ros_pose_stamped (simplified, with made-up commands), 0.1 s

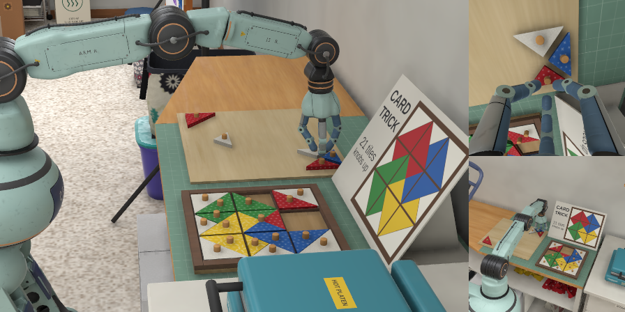R 718 31 63, 7 0 -100, 77 -64 6, 23, tips 0 -19 147, 17 10 147, -17 10 147. Base. Camera 249 -1655 842, 14 90 -42, 99 -14 2
pose: {position: {x: 0.7181, y: 0.0305, z: 0.0634}, orientation: {x: 0.904, y: 0.426, z: 0.033, w: 0.016}}
gripper: {position: 0.0231}
thumb: {thumb_x: 0.0000, thumb_y: -0.0192, thumb_z: 0.1467}
index: {index_x: 0.0170, index_y: 0.0097, index_z: 0.1466}
middle: {middle_x: -0.0172, middle_y: 0.0099, middle_z: 0.1467}
base: {forward: 0.0000, left: 0.0000, turn_left: 0.000}

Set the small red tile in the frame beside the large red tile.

pose: {position: {x: 0.7192, y: 0.0313, z: 0.0594}, orientation: {x: 0.904, y: 0.426, z: 0.033, w: 0.016}}
index: {index_x: 0.0169, index_y: 0.0096, index_z: 0.1466}
middle: {middle_x: -0.0174, middle_y: 0.0099, middle_z: 0.1466}
